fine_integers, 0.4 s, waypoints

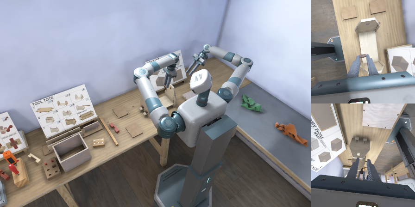R 552 -373 1182, 3 64 -76, -100 5 -1, 30. L 551 -121 1151, 1 19 -98, 100 -4 0, 25. Base. Camera -532 765 2342, 57 -41 -71, -56 -83 3
55249,-37302,118172,-17685,18485,6397,3000,55054,-12096,115144,-21617,-20764,-2114,2481,0,0,0

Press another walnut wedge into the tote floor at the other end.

55243,-37254,118184,-17698,18485,6353,3000,55031,-12064,115156,-21614,-20717,-2079,0,581,-8680,6
